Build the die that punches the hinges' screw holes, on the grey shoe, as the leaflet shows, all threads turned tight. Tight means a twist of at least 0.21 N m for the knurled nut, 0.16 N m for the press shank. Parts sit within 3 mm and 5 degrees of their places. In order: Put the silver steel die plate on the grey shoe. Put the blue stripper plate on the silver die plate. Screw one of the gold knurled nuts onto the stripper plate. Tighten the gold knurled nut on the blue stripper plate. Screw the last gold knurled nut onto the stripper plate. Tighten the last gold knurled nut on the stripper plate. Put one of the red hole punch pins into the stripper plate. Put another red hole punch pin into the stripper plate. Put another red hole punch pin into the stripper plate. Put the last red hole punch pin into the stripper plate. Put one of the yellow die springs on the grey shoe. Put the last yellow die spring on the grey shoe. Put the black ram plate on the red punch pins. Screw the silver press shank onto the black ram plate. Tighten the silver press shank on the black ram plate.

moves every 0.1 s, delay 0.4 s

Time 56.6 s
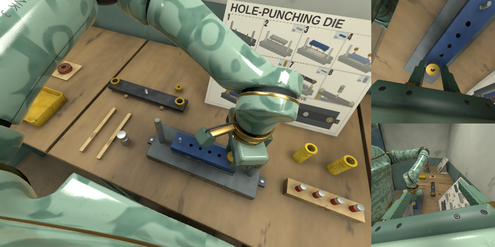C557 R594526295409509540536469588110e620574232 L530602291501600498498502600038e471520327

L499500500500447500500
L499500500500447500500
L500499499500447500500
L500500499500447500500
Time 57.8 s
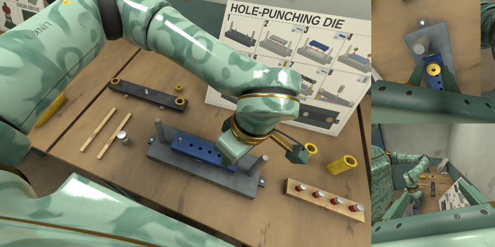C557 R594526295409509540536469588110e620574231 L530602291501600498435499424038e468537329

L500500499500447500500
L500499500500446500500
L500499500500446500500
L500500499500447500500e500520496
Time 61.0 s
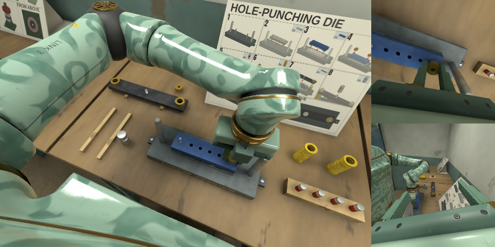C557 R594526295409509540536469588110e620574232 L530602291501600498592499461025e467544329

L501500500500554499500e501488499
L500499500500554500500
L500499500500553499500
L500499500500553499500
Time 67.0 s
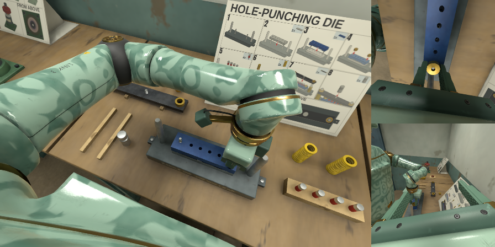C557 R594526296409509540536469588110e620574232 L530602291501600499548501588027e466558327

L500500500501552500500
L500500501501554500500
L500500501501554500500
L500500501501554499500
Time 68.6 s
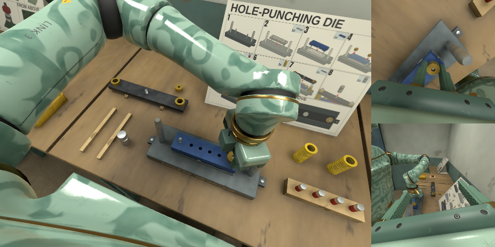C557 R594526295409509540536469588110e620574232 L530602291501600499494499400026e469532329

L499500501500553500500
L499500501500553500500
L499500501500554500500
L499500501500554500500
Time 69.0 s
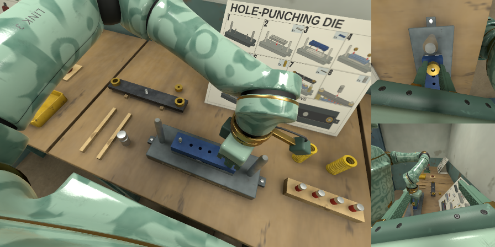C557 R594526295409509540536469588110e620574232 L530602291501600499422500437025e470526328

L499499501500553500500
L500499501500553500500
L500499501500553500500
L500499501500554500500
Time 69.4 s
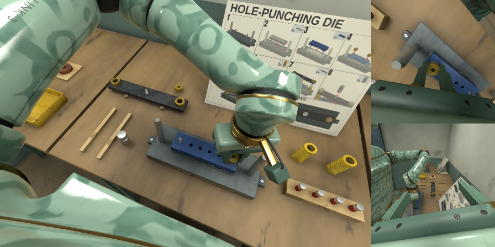C557 R594526296409509540536469588110e620574232 L530602291501600499400501504025e471522327

L500499501500554500500
L500499501500549499500
L500499501500530500500
L500499501500511500500
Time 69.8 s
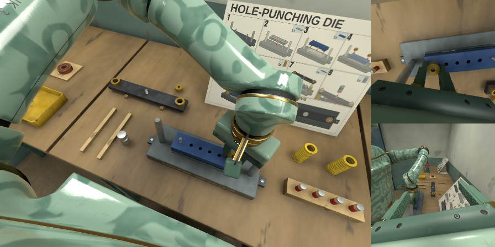C557 R594526295409509540536469588110e620574232 L530602291501600499434502575025e472518326

hold
hold
L500500501500499500513
L500500500500495500500
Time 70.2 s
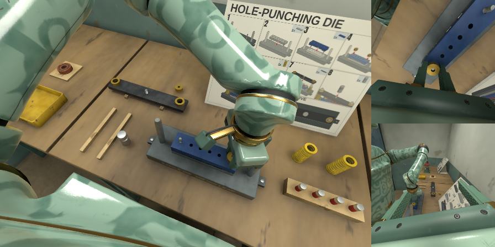C557 R594526295409509540536469588110e620574232 L530602291501600499497501600025e473515325

L500500500500477500500e498508503
L500500500500457500500
L499500499500448500500
L500500499500447500500
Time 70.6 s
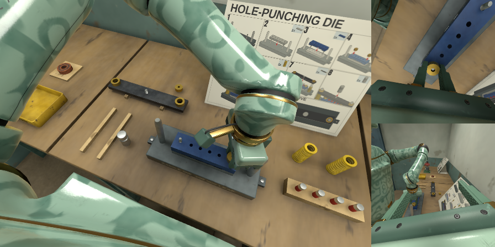C557 R594526295409509540536469588110e620574232 L530603291501600499497501600038e473515325

L500500500500447500500
L500499500500446500500
L499499499500446500500
L499500500500447500500
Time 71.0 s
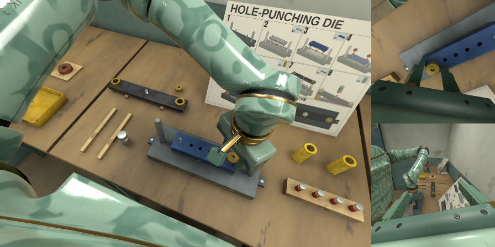C557 R595527296409509540536469588110e620574231 L530603291501600499437502578038e472519326

L500500499500447500500
L500500500501447500500
L500500499500447500500
L500499499500446500500
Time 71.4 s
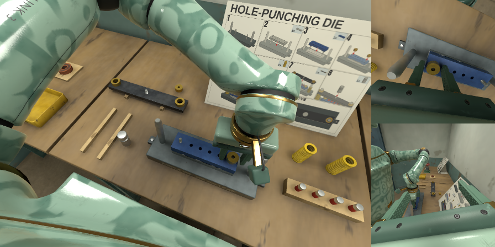C557 R595527296409509540536469588110e620574231 L530603291501600498401501517038e471522327

L500499500500446500500
L500500500500447500500
L500500499500447500500
L500500499500447500500
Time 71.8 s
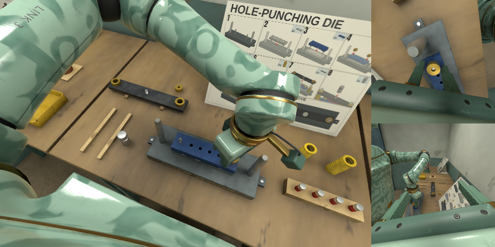C557 R595527296409509540536469588110e620574231 L530603291501600498420500440038e470527328

L500499500500447500500
L499500500500447500500
L499500499500447500500
L500500499500447501500e499519500
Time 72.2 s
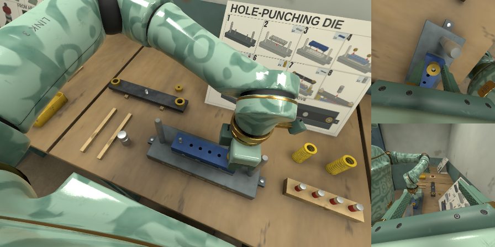C557 R595527296409509540536469588110e620574231 L530603291501600498491498400038e468533329

L500500500500446501500
L500499500500446500500
L500499499500447500500
L500500499500447500500
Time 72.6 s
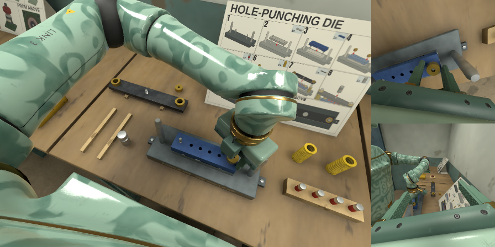C557 R595527296409509540536469588110e620574231 L530603291502600498566498425038e467540330

L500500499500447500500
L500500499500447501500
L500500499500447501500
L500499500500451500500
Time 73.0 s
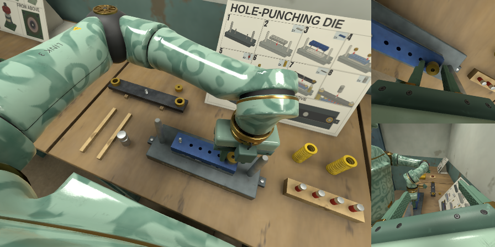C557 R594526295409509540536469588110e620574232 L530603291501600498600499509038e466549329

L499499500500470500500
L499500500500490500500
hold
L500500499500500500481
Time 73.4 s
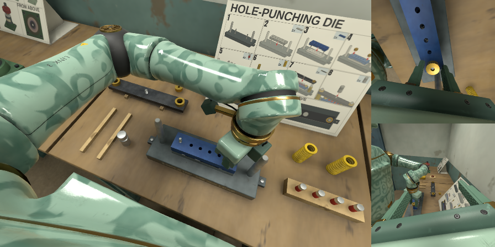C557 R594526295409509540536469588110e620574232 L530603291501600498569501572038e467555328

hold
hold
hold
L500500500500504500500
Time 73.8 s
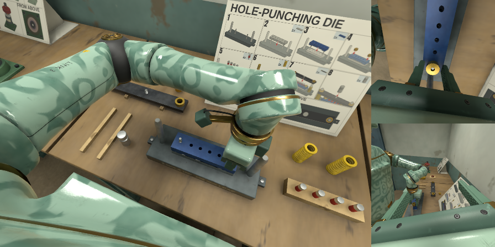C557 R594526295409509540536469588110e620574232 L530603291501600498547501588038e466558327

L500500500501523500500
L500500500501544500500
L500500500501552500500e500485504
L500500501500553500500
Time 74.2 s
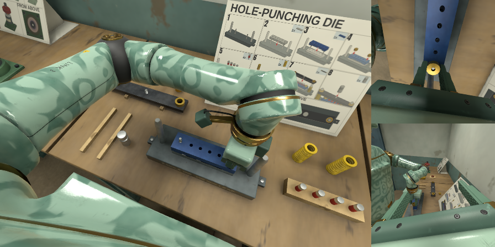C557 R594526295409509540536469588110e620574232 L530603291501600498548501588027e466557327

L500500501500554499500
L500500501501553499500
L500500501501553499500
L500500501501554500500
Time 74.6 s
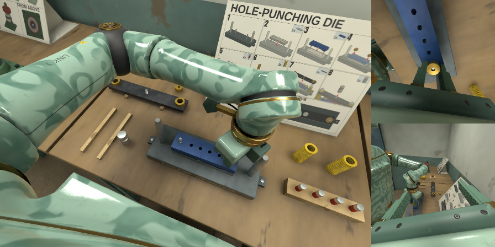C557 R594526296409509540536469588110e620574232 L530603291501600498591500541027e467551329

L500500501501554499500
L501500501501553499500
L501500501500553500500
L501500501500553500500
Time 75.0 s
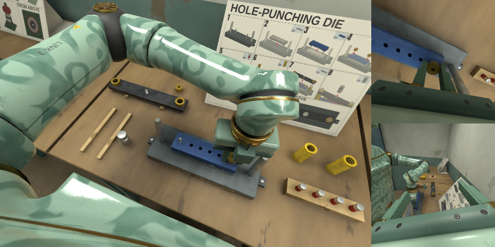C557 R594526296409509540536469588110e620574232 L530603291501600498592499461027e467542330

L501500501501553499500
L501500501500554499500e500488500
L500499500500554499500
L500499500500553499500
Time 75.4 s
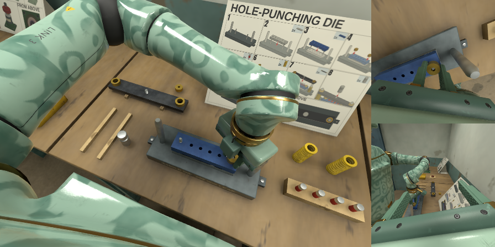C557 R594526296409509540536469588110e620574232 L530603291500600498534498406027e469535329

L500499500500553500500
L500499500501554500500
L500499500501554500500
L500499500500553500500
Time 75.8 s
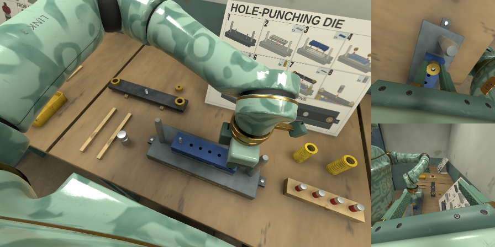C557 R594526295409509540536469588110e620574232 L530602291501600498464499407027e469530329

L500499500500553500504
L500499500500554500500
L499499500500554500500
L499499500500553500500
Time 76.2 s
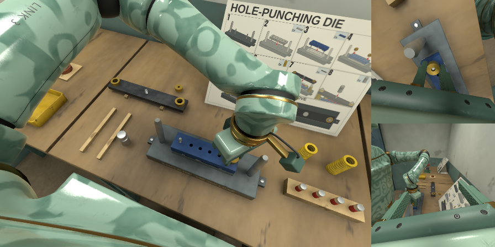C557 R594526295409509540536469588110e620574232 L530603291501600499404500473027e471523327

L499499500500553499500
L499499500500553499500
L499499500500553500500
L499499500500550500500
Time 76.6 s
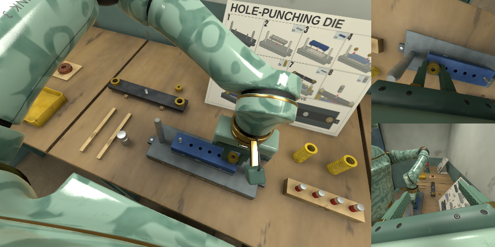C557 R594526295409509540536469588110e620574232 L530603291501600498415501552027e472518326

L499499500500531500500
hold
hold
L499499500500500500500
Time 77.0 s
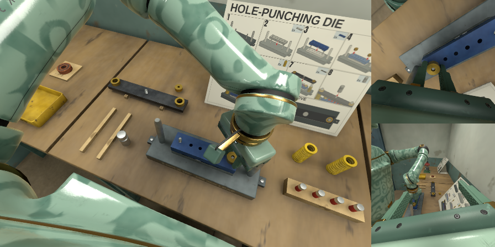C557 R594526295409509540536469588110e620574232 L530603291501600498479502598027e473515325

L499499500500500500511
hold
L499500501500496500500
L499500500500477500500e499507502
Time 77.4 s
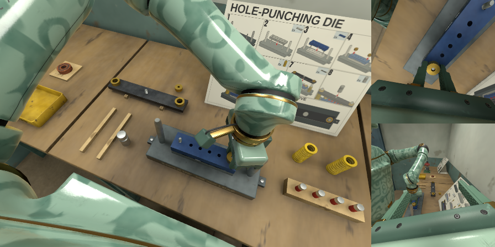C557 R594526295409509540536469588110e620574232 L530603291501600498497502600027e473514324

L500500499500456500500
L500500499500448500500
L499500500500447500500
L499500500500447500500
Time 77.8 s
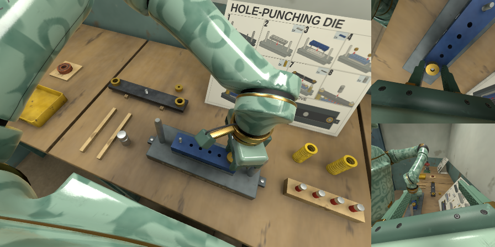C557 R594526295409509540536469588110e620574232 L530603291501600498482502598038e473516325

L500500499500447501500
L500499499500446500500
L500499500500446500500
L500500500500447500500
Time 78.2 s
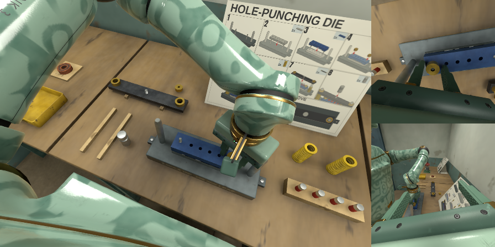C557 R594526296409509540536469588110e620574231 L530603291501600498417502555038e471520326

L500500499500447500500
L500500500500447500500
L499500500500447500500
L499499500500447500500e496515503
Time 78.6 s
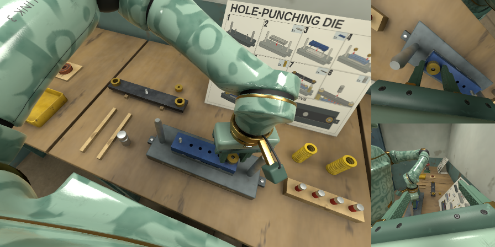C557 R594526296409509540536469588110e620574232 L530603291501600498401501486038e471523327

L500499499500447500500
L500500499500446500500
L500500499500446500500
L500500499500447501500
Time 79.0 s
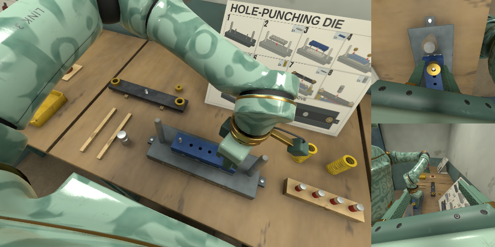C557 R594526296409509540536469588110e620574232 L530603291501600498451499413038e469529329

L500500500500447501500
L500499500501447500500
L500500500501447500500
L500500499500447500500
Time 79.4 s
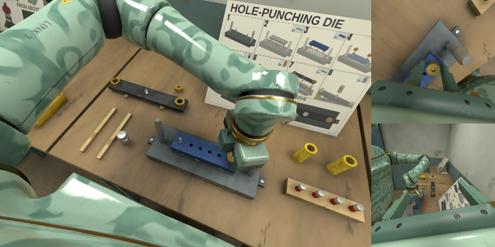C557 R594526295409509540536469588110e620574232 L530603291501600498531498405038e468536329

L500499499500447500500
L500500500500447500500
L500500500500447500500e498521498
L500500499500447500500
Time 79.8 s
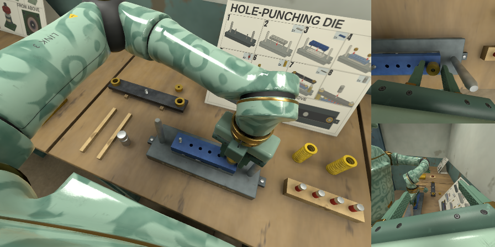C557 R594526295409509540536469588110e620574232 L530603291501600498591498458038e467542329

L499500499500447500500
L500499499500447500500
L500499499500450500500
L500500500500469500500
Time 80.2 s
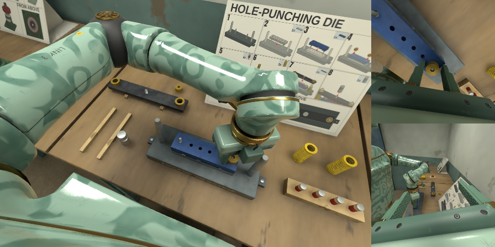C557 R594526295409509540536469588110e620574232 L530603291501600498592500538038e467551328

L500500500500490500500
hold
L500499499500501500478
hold
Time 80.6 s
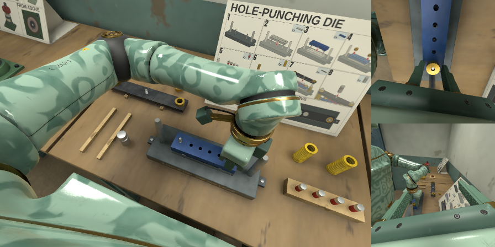C557 R594526295409509540536469588110e620574232 L530603291501600499548501588038e466557327

L499500500
L500500500500500500500
L500500500500504500500
L500500500500523500500
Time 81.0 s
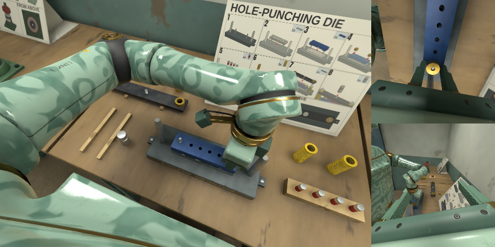C557 R594526295409509540536469588110e620574232 L530603291501600498548501588027e466557327

L500500500500543500500
L499500501500552500500
L500500501501554500500
L500500501501554500500
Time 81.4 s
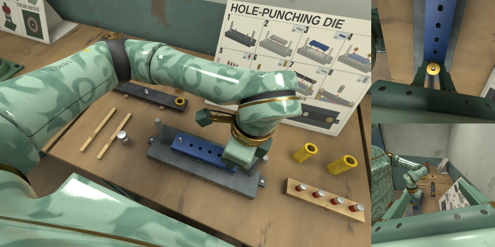C557 R594526295409509540536469588110e620574232 L530603291501600498560501580027e467556327

L500500501501554499500
L500500501501554499500
L500500501501555499500e501485501
L501500501500555499500
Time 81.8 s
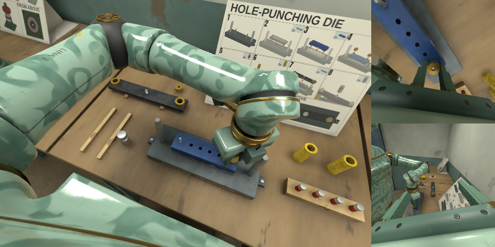C557 R594526295409509540536469588110e620574232 L530603291501600498599500512027e467547329

L501500501500554499500
L501500501500554499500
L501500501500554499500
L501500501500555499500
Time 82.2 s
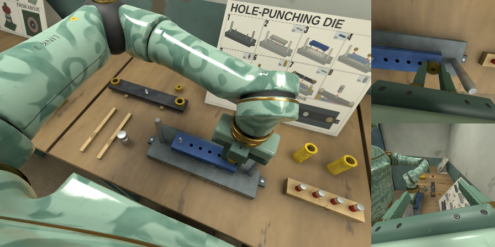C557 R594526295409509540536469588110e620574232 L530603291500600498576498435027e468540330

L501500501500555499500
L501500500500554499500
L501500500500554499500
L501500500500554499500
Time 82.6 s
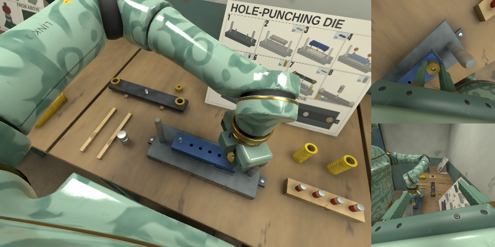C557 R594526295409509540536469588110e620574232 L530603291500600498514498401027e469534329

L501500500500554499500
L501500499500554499500
L500500499500554500500e502492498
L500500499500554500500
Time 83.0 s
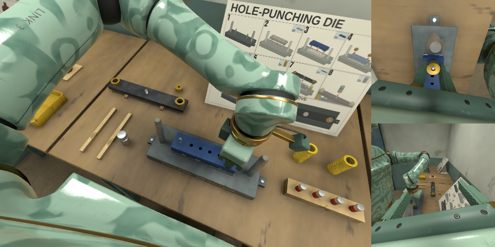C557 R594526295409509540536469588110e620574232 L530603291501600499429499430027e470526328

L500500499500552500500
L499500499500541500500
L499500499500529500500
L499500499500524500500
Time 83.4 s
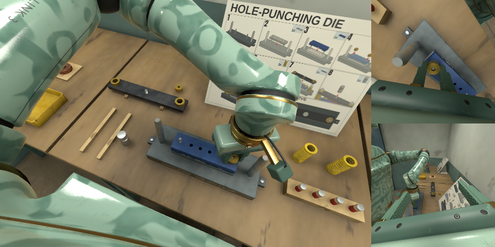C557 R594526295409509540536469588110e620574231 L530603291501600499400501506027e471522327

L499500499500524500500
L499500500500524500500
L499500500500522500500
L499500500500514500500
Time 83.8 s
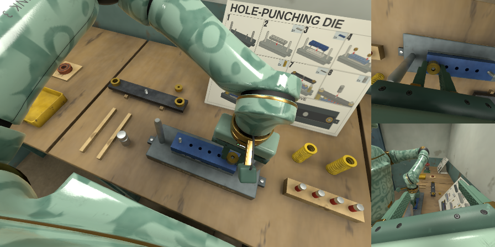C557 R594526295409509540536469588110e620574231 L530603291501600499415501553027e472519326

hold
hold
L499500500500507500500
L499500500500514500500
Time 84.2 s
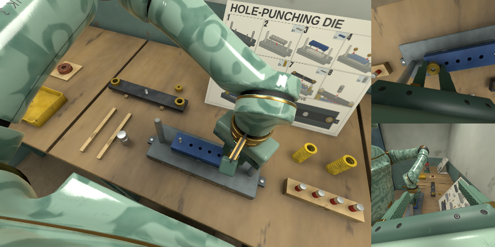C557 R594526296409509540536469588110e620574232 L530603291501600499435502576026e472518326

L499499500500516500500
L499499500500515500500
L499499500500511500500
hold
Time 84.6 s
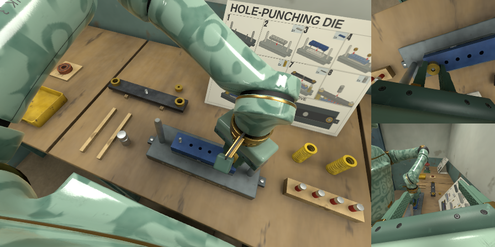C557 R594526296409509540536469588110e620574232 L530603291501600499442502582026e472517326

hold
L499499501500502500513
hold
hold
